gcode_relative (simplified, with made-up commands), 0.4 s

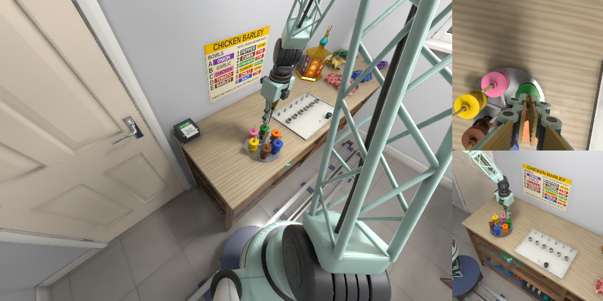R 653 -61 156, 0 0 -100, 57 -82 0, 4. Base. Camera 52 205 736, 58 -4 -81, -7 -100 0

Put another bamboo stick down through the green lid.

G91 G1 X0.0 Y0.0 Z0.0 A0.0 B0.0 C0.0 S22.0
